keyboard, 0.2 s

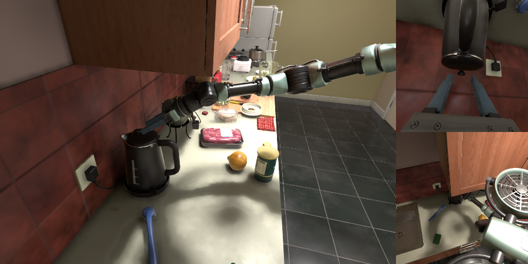R -171 396 696, -83 55 9, -11 0 -99, 46. Camera 1565, 1 51 86, 100 -2 0

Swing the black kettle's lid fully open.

> a6 f1
